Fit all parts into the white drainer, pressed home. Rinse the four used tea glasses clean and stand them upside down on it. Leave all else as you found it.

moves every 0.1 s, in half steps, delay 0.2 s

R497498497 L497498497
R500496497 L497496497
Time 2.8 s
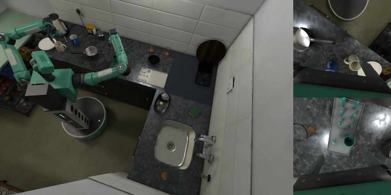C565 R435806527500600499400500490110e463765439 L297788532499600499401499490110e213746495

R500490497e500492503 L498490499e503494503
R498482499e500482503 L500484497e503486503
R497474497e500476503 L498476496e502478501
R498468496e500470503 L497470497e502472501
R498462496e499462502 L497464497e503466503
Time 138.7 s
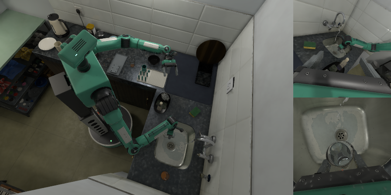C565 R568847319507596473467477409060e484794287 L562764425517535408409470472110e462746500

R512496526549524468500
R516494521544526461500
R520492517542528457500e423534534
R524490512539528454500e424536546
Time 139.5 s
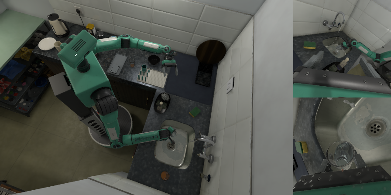C565 R576846325558577525446560441060e454808299 L562764425517535408409470472110e462746500

R536490449494550461500e488528619
R534488450496550462500e505522630
R529486457503546466500e519514635
R518480476523538470500e519506601
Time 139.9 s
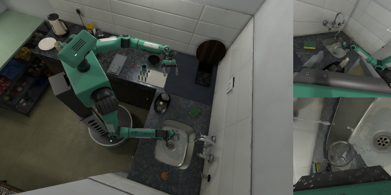C565 R584845314583556498448575459060e446814319 L562764425517535408409470472110e462746499

R511474493540530471500e513502561
R506470500548522475500e510500540
R506470500551520475500e510498535
R506468500552522473500
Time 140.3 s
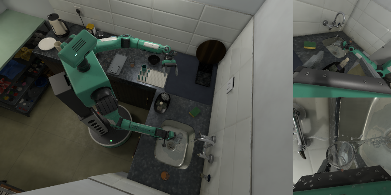C565 R588841309590540484459591491060e448816339 L562765425517535408409470472110e462746499

R504472501551520475500
R504470498551520475500
R503472497549520476500
R503474497544518480500
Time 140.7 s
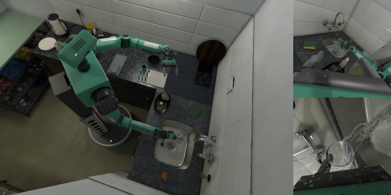C565 R590835308594528483479592532059e449815346 L562764426517535408409470471110e462746499

R501480498533512483500
R498488499516508490500
hold
R499496502500500500500
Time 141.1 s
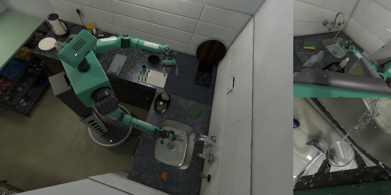C565 R591831308596520479496580560059e451815352 L562764426517535408409470472110e462746499

hold
hold
hold
hold
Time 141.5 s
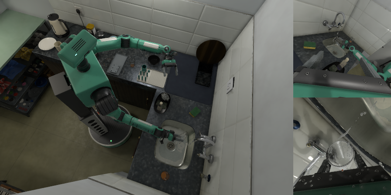C565 R591831308595520478497580560059e452814353 L562764425517535408409470472110e462746499

R497468503500490500500
R498436506501480498500e493506462
R497414513501472498500e493506444
R495402525498468499500
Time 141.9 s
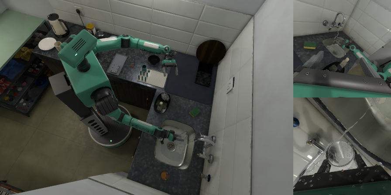C565 R591826308596521483494580560059e451815351 L562765426517535408409470472110e462746499

R488410551498464499500
R482430579500462500500e487500439
R479446598501462498500e487500457
R476456608501462498500e489498470
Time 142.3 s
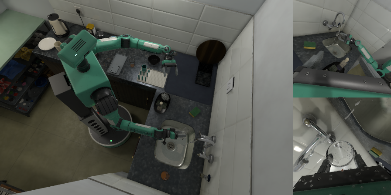C565 R590808316598521507479580557059e448816338 L562764425517535408409470471110e462746499

R473464611500464500500e494498476
R473464611498466499500e501498480
R473464611500466497500e508500481
R472464613501464498500e516500485
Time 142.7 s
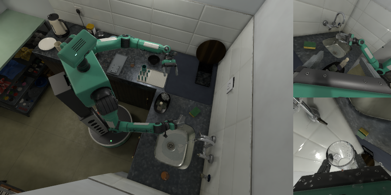C565 R585799340592521533464580549059e446815331 L562764426517535408409470472110e462746499

R470466612500464500500e523498488
R470464612500464500500e531498492 L496500499500500500473
R470464612500464500500e537498497 L495510490500498500500
R472466610500464500500e541498501 L494522479500496500500
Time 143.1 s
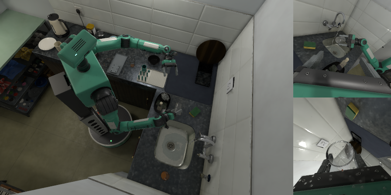C565 R580793361582520553454580539059e448815327 L562764425517535408409470472110e462746499

R469464610501466498500e546498505 L492528475500494500500
R470466603501468498500e548498509 L492526475500494500500
R474470589500472500500e548496512 L495516485
R481476565500478500500e541496511 L495504496
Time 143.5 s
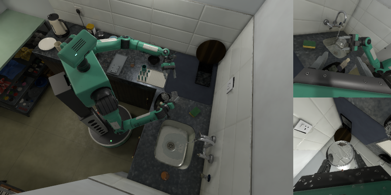C565 R573785388563520575445580525059e456815327 L561770421520535409410469469083e462749499

R490488533
R495494509500496500500
hold
hold
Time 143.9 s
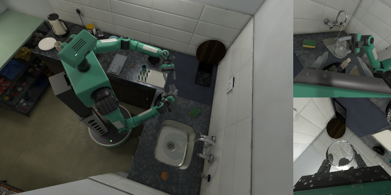C565 R570782400553520582442580517059e463814329 L561771420521535409410470468083e461750499

hold
hold
R499498502
hold
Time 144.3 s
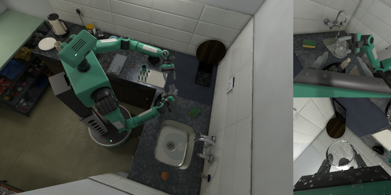C565 R570782400552521583442580517059e463814329 L561771420521535409410470468083e461750499

hold
hold
hold
hold
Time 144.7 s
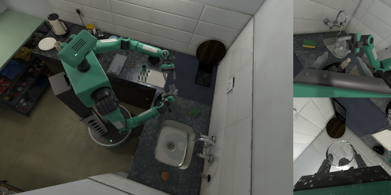C565 R570782400552521583442580517059e463814329 L561771420521535409410470468083e461750499

hold
hold
hold
hold
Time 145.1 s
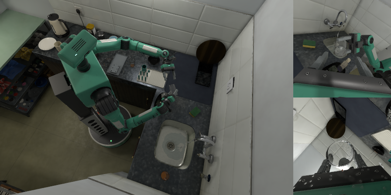C565 R570782400552521583442580517059e463814329 L561771420521535409410470468083e461750499

hold
hold
hold
hold
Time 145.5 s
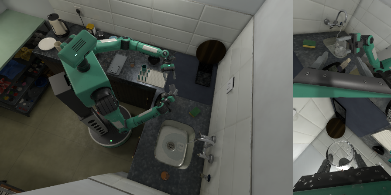C565 R570782400552521583442580517059e463814329 L561771420521535409410470468083e461750499

hold
hold
hold
hold
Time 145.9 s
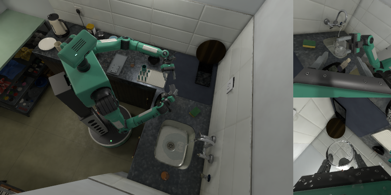C565 R570782400552521583442580517059e463814329 L561771420521535409410470468083e461750499

hold
hold
hold
hold
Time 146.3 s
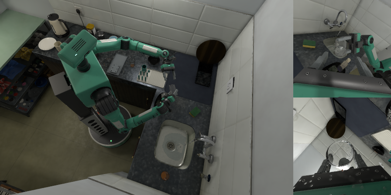C565 R570782400552521583442580517059e463814329 L561771420521535409410470468083e461750499

hold
hold
hold
hold
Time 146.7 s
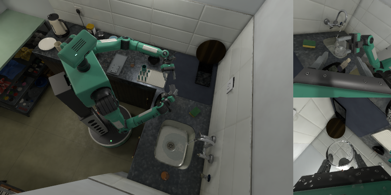C565 R570782400552521583442580517059e463814329 L561771420521535409410470468083e461750499

hold
hold
hold
hold
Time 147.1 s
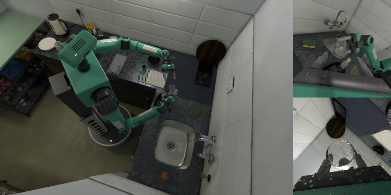C565 R570782400552521583442580517059e463814329 L561771420521535409410470468083e461750499

hold
hold
hold
hold
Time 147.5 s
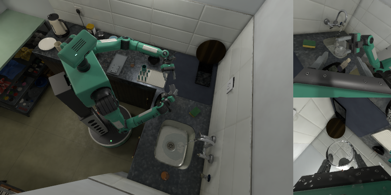C565 R570782400552521583442580517059e463814329 L561771420521535409410470468083e461750499

hold
hold
hold
hold
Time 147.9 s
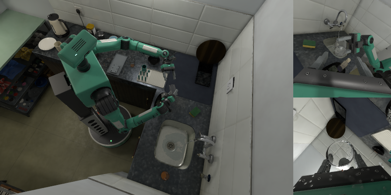C565 R570782400552521583442580517059e463814329 L561771420521535409410470468083e461750499

hold
hold
hold
hold
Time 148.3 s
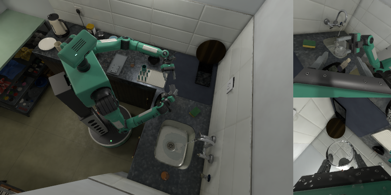C565 R570782400552521583442580517059e463814329 L561771420521535409410470468083e461750499

hold
hold
hold
hold
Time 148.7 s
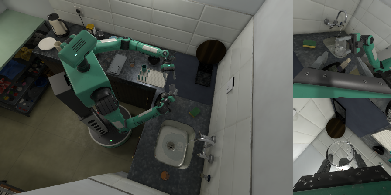C565 R570782400552521583442580517059e463814329 L561771420521535409410470468083e461750499

hold
hold
hold
hold
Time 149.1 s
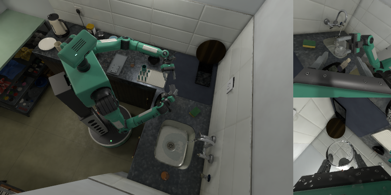C565 R570782400552521583442580517059e463814329 L561771420521535409410470468083e461750499

hold
hold
hold
hold
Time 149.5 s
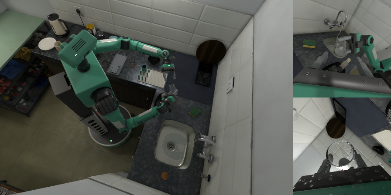C565 R570782400552521583442580517059e463814329 L561771420521535409410470468083e461750499

hold
hold
hold
hold
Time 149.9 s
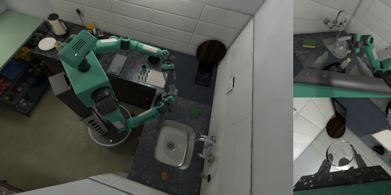C565 R570782400552521583442580517059e463814329 L561771420521535409410470468083e461750499

hold
hold
hold
hold
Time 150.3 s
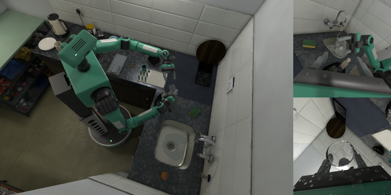C565 R570782400552521583442580517059e463814329 L561771420521535409410470468083e461750499

hold
hold
hold
hold
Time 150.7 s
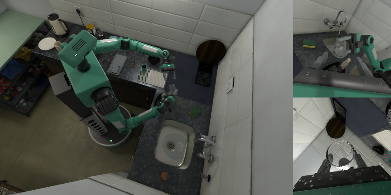C565 R570782400552521583442580517059e463814329 L561771420521535409410470468083e461750499

hold
hold
L505510475
L515524452
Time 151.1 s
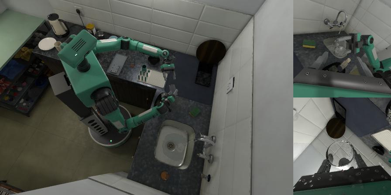C565 R570782400552521583442580517059e463814329 L561771420521535409410470468083e461750499

L518528436
L516524435
L511520441
L508516454
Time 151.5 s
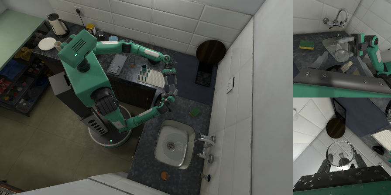C565 R570782400552521583442580517059e463814329 L565776409520535409410469468083e465752491

L502508476
hold
hold
L496498502498500499460
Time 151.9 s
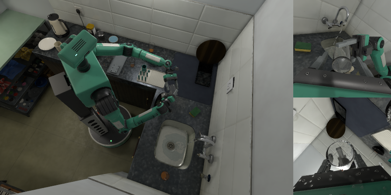C565 R570782400552521583442580517059e463814329 L567780401521535409410470468083e468754483

L496498502498500499460
L497496500500500500460
L497496500500500500460
L496496502500500500490
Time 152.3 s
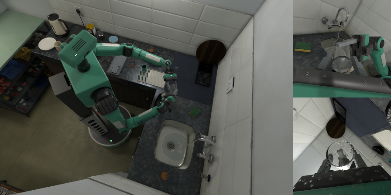C565 R570782400552521583442580517059e463814329 L567780401521535409410470468053e468754483

L496496502500500500490
L496496502500500500490
hold
hold
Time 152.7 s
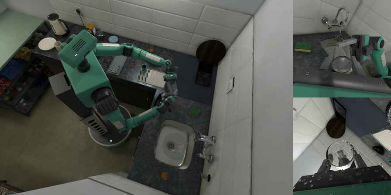C565 R570782400552520583442580517059e463814329 L567780401521535409410470468053e468754483

hold
hold
hold
hold
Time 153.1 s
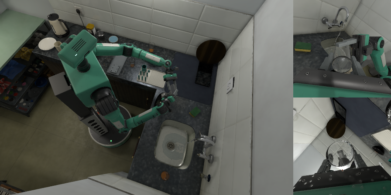C565 R570782400552520583442580517059e463814329 L567780401521535409410470468053e468754483

hold
L496496499
hold
hold
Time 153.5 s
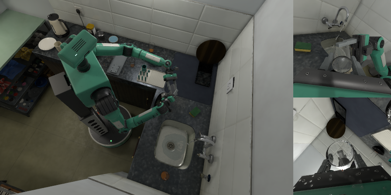C565 R570782400552520583442580517059e463814329 L567780401521535409410470468053e468754483

hold
hold
hold
hold
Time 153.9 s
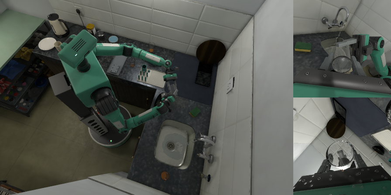C565 R570782400552520583442580517059e463814329 L567780401521535409410470468053e468754483

R496500502500500500528
hold
hold
R497496500
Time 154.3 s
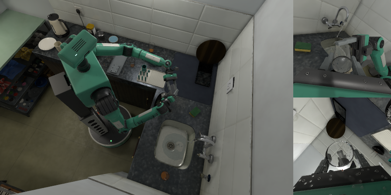C565 R570782400552520583442579517081e463814329 L567780401521535409410470468053e468754483

hold
hold
R491494489 L495490512
R475490468 L490476531
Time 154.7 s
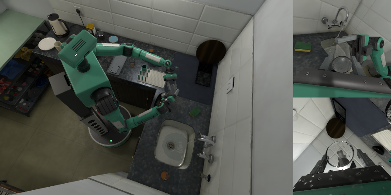C565 R570782400552520583442579517087e463814329 L567780401521535409410470468053e468754483

R464488443494500498500e477498459 L480466557504500501500
R464486422483502496500e483492440 L469468579513500503500
R476492417469502497500e504484427 L463486592526500504500
R500506426453502494500e535478428 L457514597539502507500
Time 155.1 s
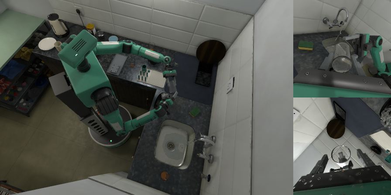C565 R566780393553522582442580516087e459814324 L565776407521537409411470467053e466752489

R519514435443504493500 L454534597546502511500
R525514437438506492500 L452540599551502512500
R523512436438506492500e560462439 L451536600551502512500
R520512433438504492500e558460444 L448534601551500512500
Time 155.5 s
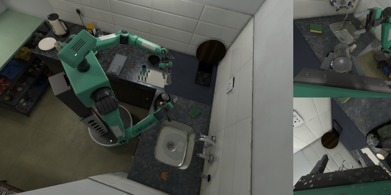C565 R566782374556548567447583485087e465810307 L555779431517564425412476459053e460740505

R520510433438504492513e557456443 L447534602552500510500
R520508433438506492500e554454446 L449534603552502510500
R522508432438506492500e552452452 L451532603551502512500
R522506432437504494500e549450455 L450532605552502513500
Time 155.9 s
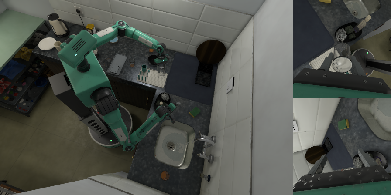C565 R571785359562570536450571450100e476801293 L545787453511589456413486452053e455726515

R522504432437504494500e545448460 L453540594548502512500
R520502430438506492500e541448461 L462560578538500508500
R519502432438504492500e537450463 L473582556527500505500
R520500433438504492500e534452469 L484596528514500502500
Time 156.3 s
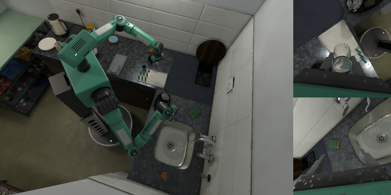C565 R577787344567574499451542423100e486790282 L535796475502600490414497450053e452716518

R521498439443504493500 L494594508
R516498451456504494500 L497576500
R507496464467504495500 L497552500500500500500
R500496484 L497520500
